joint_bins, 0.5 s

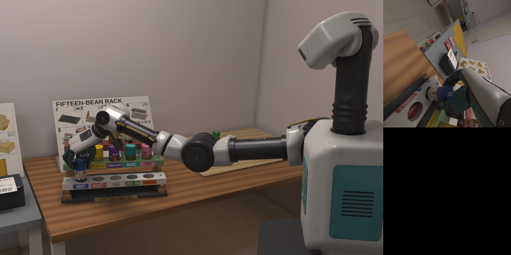R joints 76 6 38 11 -65 -54, 779 -297 130, 30 -36 -88, 78 63 0, 32, tips 15 23 124, 23 69 125, 6 70 125, -10 43 56, -22 42 51. Torso joints 290. Base. Camera 202 767 612, 18 -94 -28, -98 -20 4

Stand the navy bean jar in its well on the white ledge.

127 128 126 129 129 125 46 128 128 128 128 128 128 128 128 128 128 128 128 128 128 128 128 128 128 128
